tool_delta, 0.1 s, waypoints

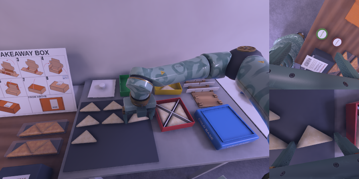R 17 448 269, -1 100 -1, 98 1 19, 96. L -463 316 -68, 1 100 -1, -35 1 94, 110. Base. Head -21 46. Camera 471, 0 71 70, 100 0 0

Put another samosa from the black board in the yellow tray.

R500500500500500500489 L500500500 B500500500 E501500
